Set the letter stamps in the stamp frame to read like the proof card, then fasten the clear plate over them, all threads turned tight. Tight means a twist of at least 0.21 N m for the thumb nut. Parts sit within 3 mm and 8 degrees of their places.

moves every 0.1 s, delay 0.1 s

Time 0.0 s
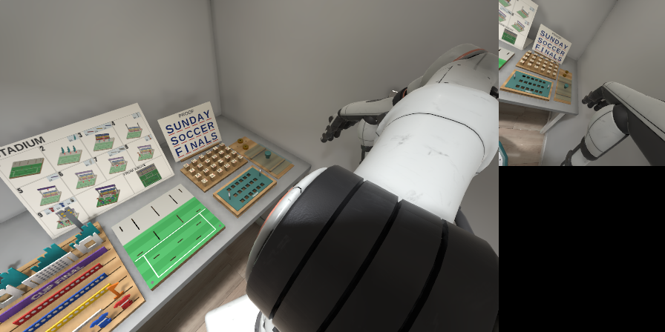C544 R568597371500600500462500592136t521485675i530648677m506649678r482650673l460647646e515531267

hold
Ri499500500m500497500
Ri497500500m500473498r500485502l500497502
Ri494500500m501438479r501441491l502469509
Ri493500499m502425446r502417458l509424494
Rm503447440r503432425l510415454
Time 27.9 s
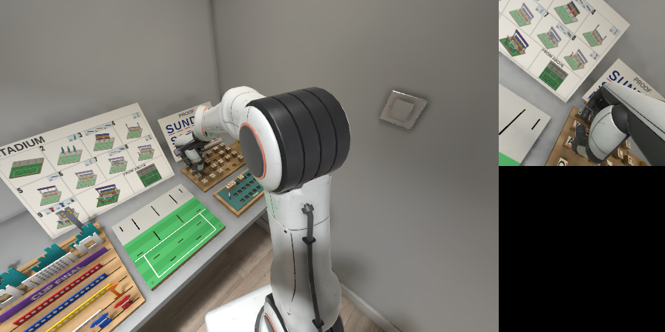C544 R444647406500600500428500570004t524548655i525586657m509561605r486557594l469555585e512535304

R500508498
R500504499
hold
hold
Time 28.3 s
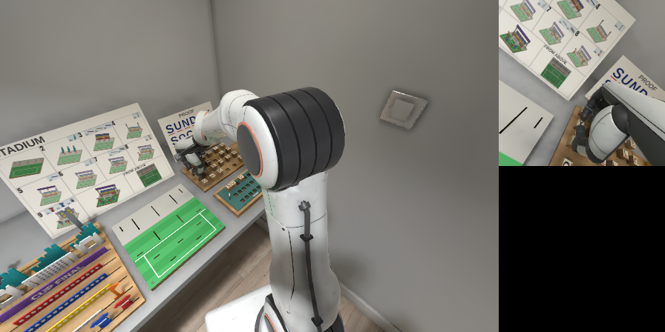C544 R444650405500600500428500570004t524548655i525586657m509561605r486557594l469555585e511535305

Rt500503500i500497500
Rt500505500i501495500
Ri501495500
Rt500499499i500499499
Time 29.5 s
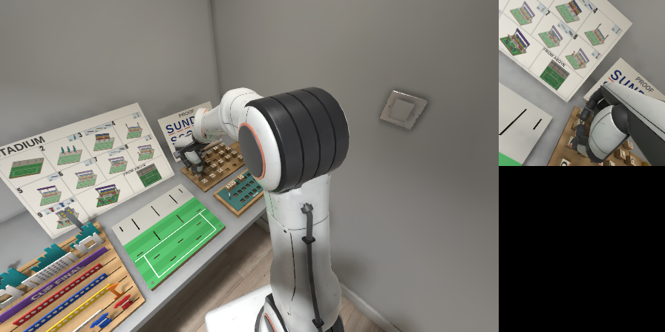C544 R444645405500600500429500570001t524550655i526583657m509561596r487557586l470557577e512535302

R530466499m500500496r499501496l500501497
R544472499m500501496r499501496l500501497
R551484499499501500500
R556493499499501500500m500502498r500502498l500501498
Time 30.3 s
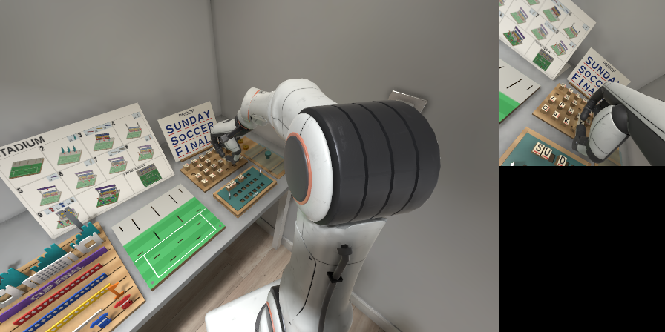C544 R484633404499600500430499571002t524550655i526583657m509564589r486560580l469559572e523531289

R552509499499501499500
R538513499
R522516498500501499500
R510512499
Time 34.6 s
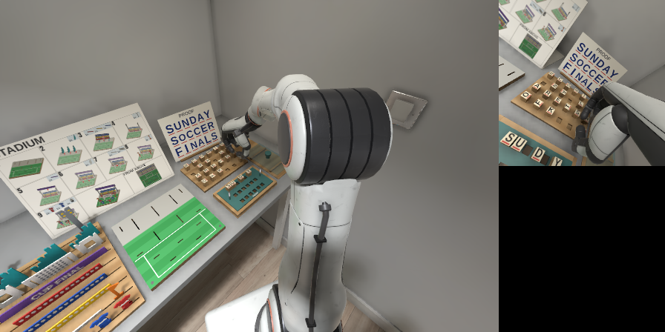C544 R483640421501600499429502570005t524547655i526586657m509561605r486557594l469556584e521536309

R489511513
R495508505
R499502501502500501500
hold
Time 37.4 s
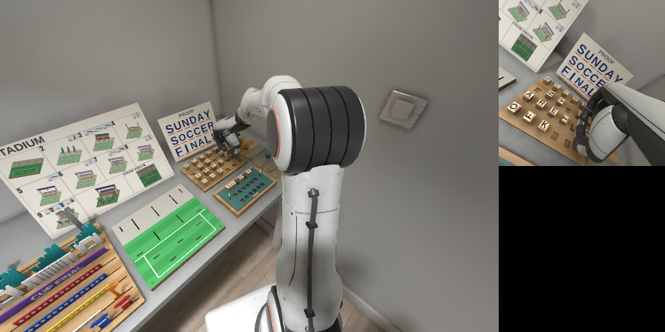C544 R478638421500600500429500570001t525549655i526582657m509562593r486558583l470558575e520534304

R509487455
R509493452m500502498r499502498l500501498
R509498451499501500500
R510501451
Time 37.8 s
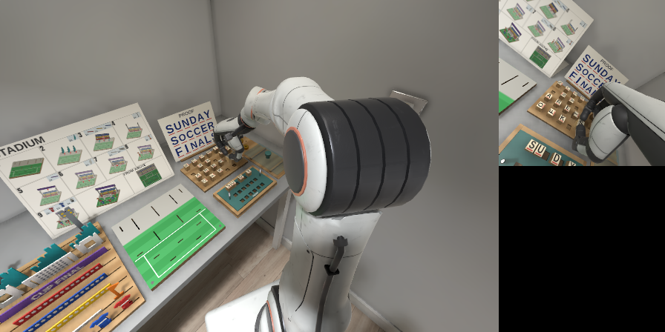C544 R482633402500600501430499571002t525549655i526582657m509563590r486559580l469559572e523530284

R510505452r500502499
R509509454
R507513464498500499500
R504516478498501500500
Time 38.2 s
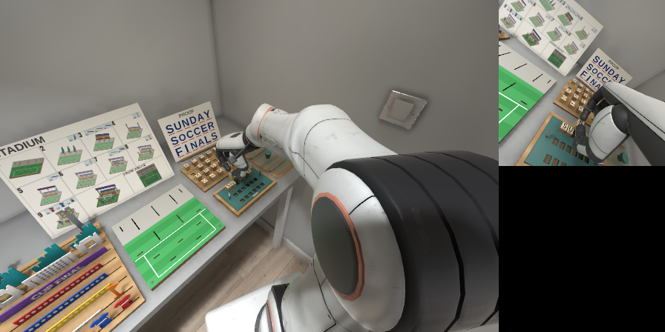C544 R485636383499600502430499572002t525549655i526582657m509564589r486561579l469559572e526530267

R501513491
R501507497
hold
hold
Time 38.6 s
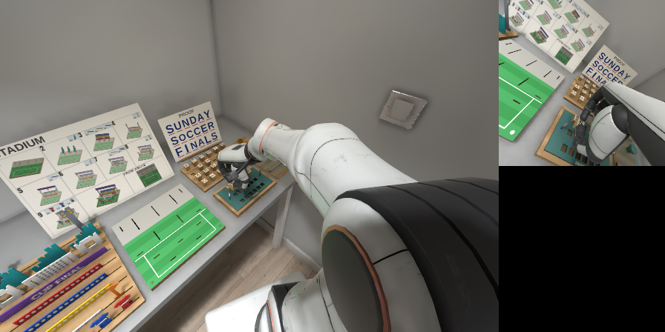C544 R486640379499600500431499572002t525549655i526582657m509564589r486561579l469559572e526530266

hold
R503503497500500499500
R505507494
R504510495
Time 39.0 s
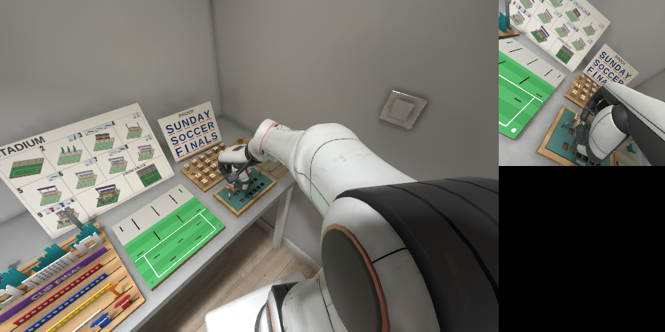C544 R487642378500600500431500572002t525549655i526582657m509564589r486561579l469559572e526531266

R502510498
R501508500
R500506500
R500505500
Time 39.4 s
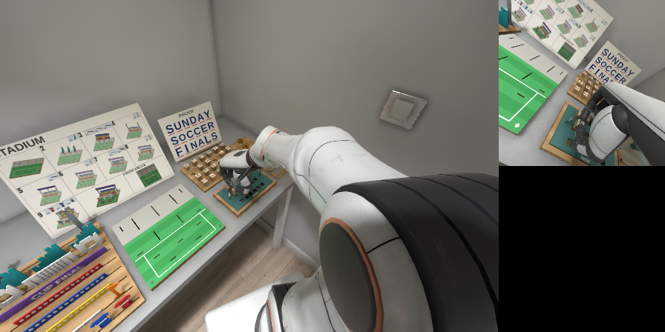C544 R487645377500600500431500572002t525549655i526582657m509564589r486561579l469559572e525530268

R501504499
hold
hold
hold
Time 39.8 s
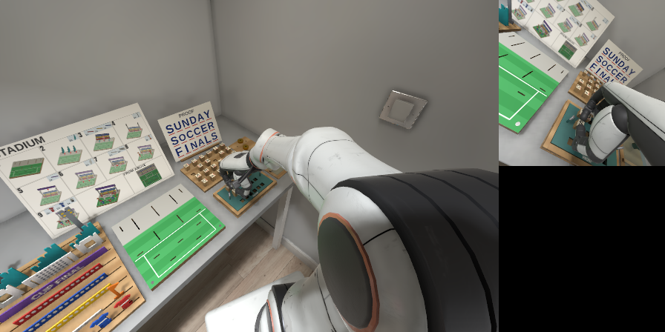C544 R488646377500600500431500572002t525549655i526582657m509564589r486561579l469559572e525530268

R500503500
R500505501
R500505501
R500503500t500505498i500495498
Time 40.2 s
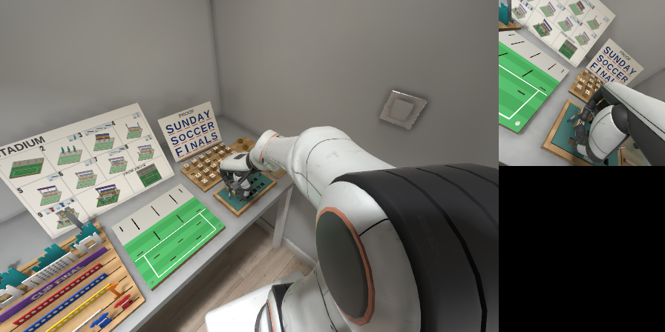C544 R488648377500600500431500572002t525549655i526582657m509564589r486561579l469559572e525530269

Rt500502499i500498499
R501500500t500499500i500501500
Rt500498500i500502500
Rt500497500i500503500
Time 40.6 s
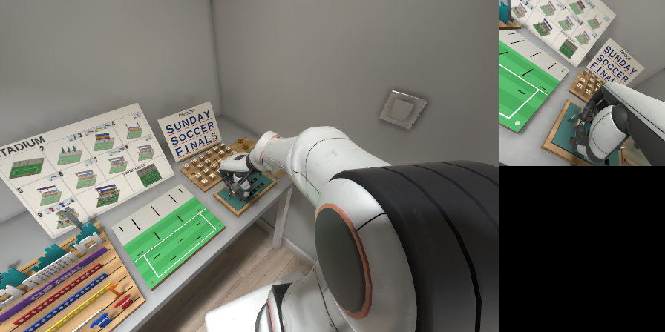C544 R488649377500600500431500572004t524548655i526583657m509564589r486561579l469559572e525530270

Rt500499500
R500498500
R500489500
R498479502i500501500m500499503r500499502l500499502
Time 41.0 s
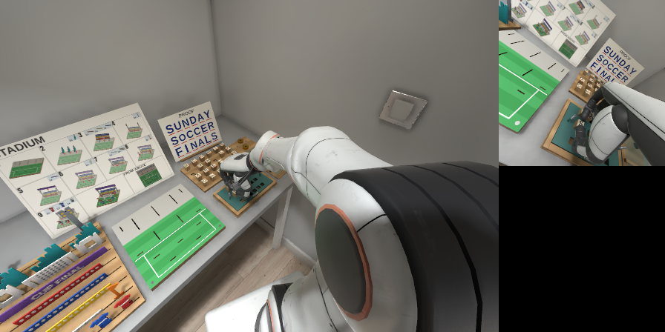C544 R488647377500600500431500572006t524547655i525585657m509564589r486561579l469559572e525530269

R486477514500499500500m500499508r500498506l500499504
R473481527m500499508r500495507l501497508
R465489535499499500500m500500509r500498508l501498505
R463495537m500500503r500500505
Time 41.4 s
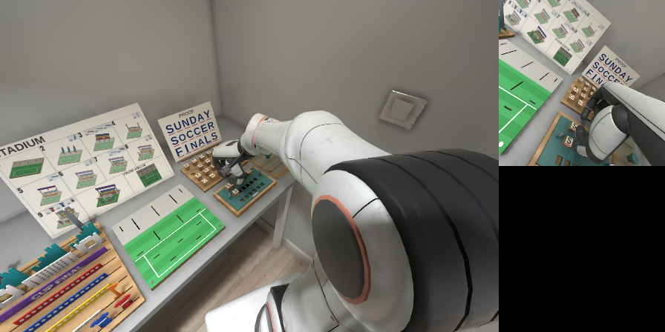C544 R478639388501600499430501571005t524547655i526586657m509562599r486557587l469556579e524530277

R462498538m500500503r500501505l500500502
R461499538501499501500m500500503r500500503
R461500538r500500503l501500502
R461501538m500500503r500499502l501500502
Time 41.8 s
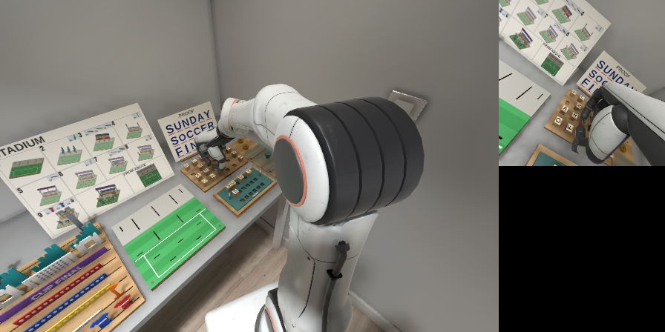C544 R461639404501600498429502571005t524547655i526586657m509562603r486558592l469556581e518532295

R462503538502499501500m500500502l501500502
R464506536m500500502r500500501l500500502
R473510526l500500502
R484512515l500499502
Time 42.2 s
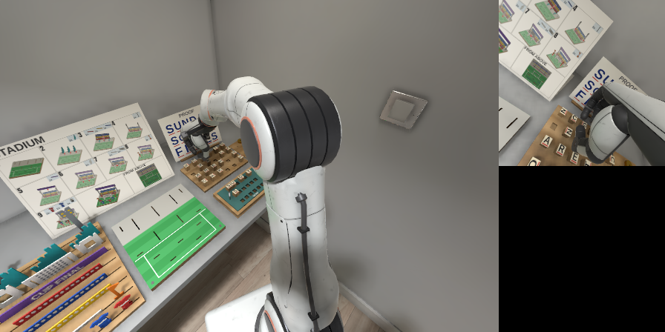C544 R446642419502600498428502570005t524547655i526586657m509562605r486557594l469556584e510538311

R493508506l501499501
hold
hold
hold
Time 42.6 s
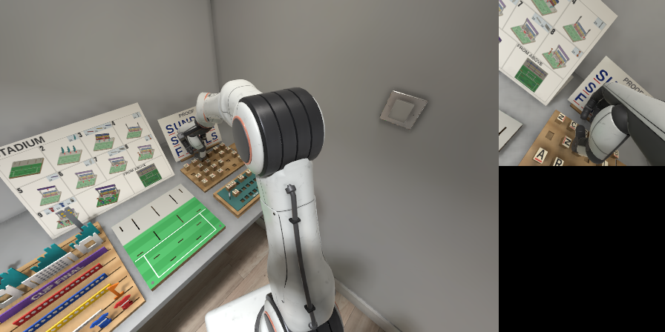C544 R444644420501600500428501570005t524547655i526586657m509562605r486557594l470555585e509539313

R499505497500499501500
R497510495
R497512496
R498511497
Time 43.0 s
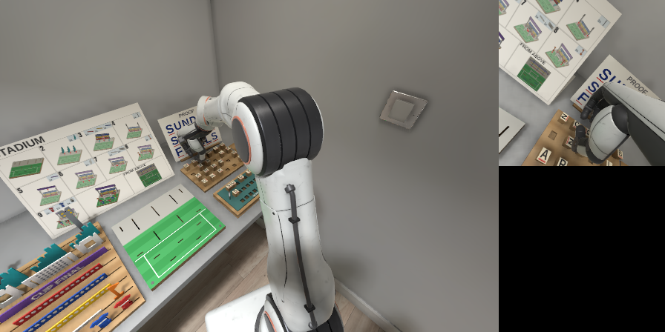C544 R443647419500600500428500569005t524547655i526586657m509562605r486557594l470555585e509540314

R500508498
R501504499
R501501499
hold
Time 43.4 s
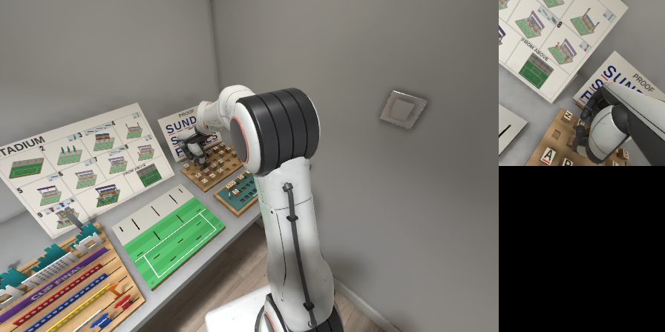C544 R443650419500600500428500569005t524548655i526586657m509562605r486557594l470555585e508540315

hold
Rt500503500i500497500
Rt500505500i500495500
Ri500495500
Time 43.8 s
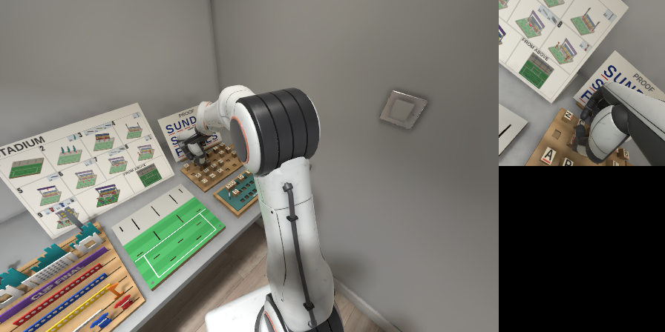C544 R443650419500600500428500569001t524550655i526584657m509562605r486557594l470555585e508540315

Rt500499500i500499500
Rt500501498i500497498m500500499r500500499l500500499
Rt501504497i501495497m500500496r500500496l500501497
Ri501496498m500500495l501500496
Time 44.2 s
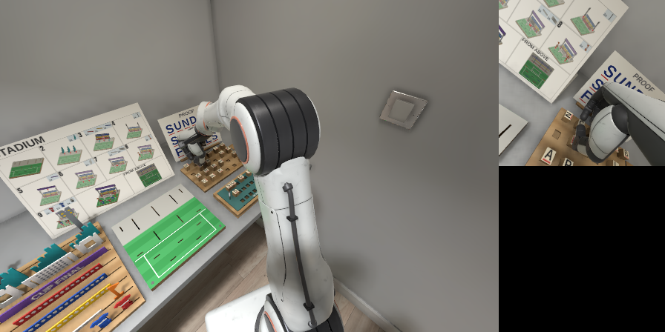C544 R443650419500600500428500569002t524549655i525583657m509562604r486557594l470555584e508540315

R500497500t501506498i501495498m500500495r500500496l501501496
R500495500m500500496r500500496l501501496
R501488500t501507497i501494497m500500496r500500496
R503480498m500500496r500501496l500501497
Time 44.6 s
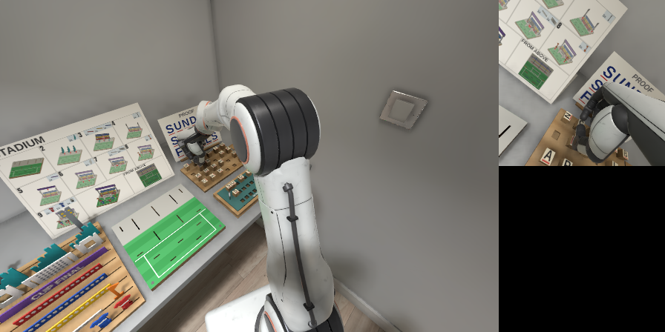C544 R443648419500600500428500569001t524550655i526583657m509562597r486557587l470557578e509540314

R510471493500501500500m500500496r500501496l500501497
R520467487m500500496r499501496l500501497
R530472481m500500496r499501496l500501497
R537481476
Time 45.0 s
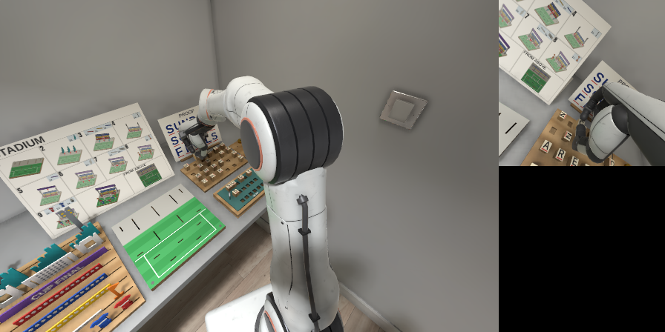C544 R451636414500600500429500570001t524550655i526583657m509562592r486558582l470558574e514535304

R541490474499501500500m500501497r500502498l500501498
R542495473
R543499472
R542500472m500501500r499502499
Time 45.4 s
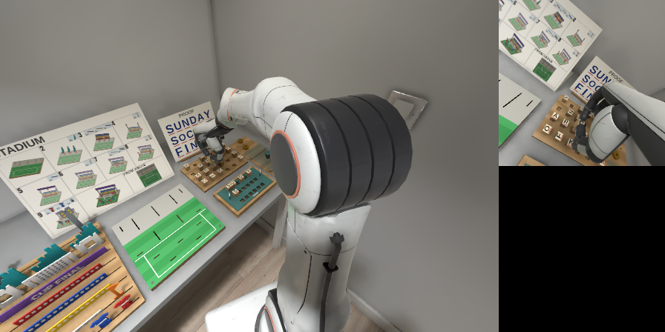C544 R468633403499600501429499571002t524550655i526583657m509563589r486560580l469559572e521531290

R543502472499501499500
R542503473
R541507474
R537511476
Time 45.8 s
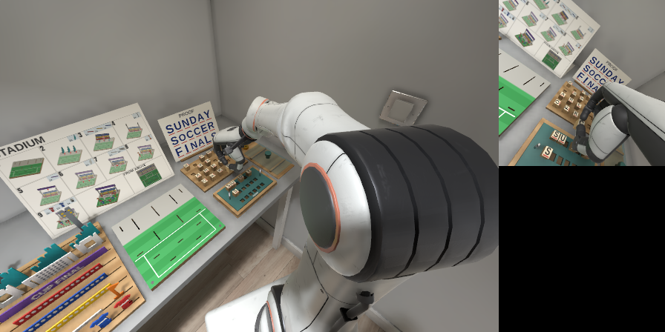C544 R486634391499600501430498572002t524550655i526583657m509564589r485561580l469559572e524530276

R527515483499501499500
R514515490
R505510496
R502504499
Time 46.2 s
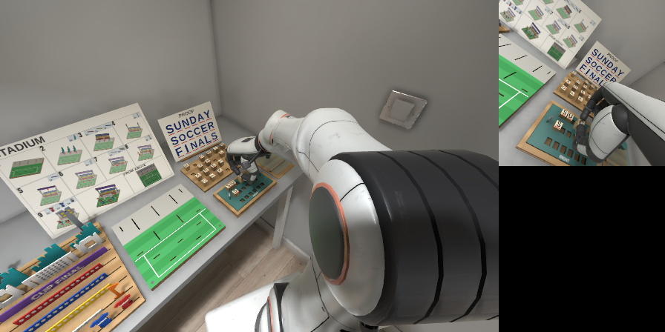C544 R493640387499600501431499572002t524550655i526583657m509564589r485561580l469559572e524530273

hold
hold
R503503496499500500500
R505508493
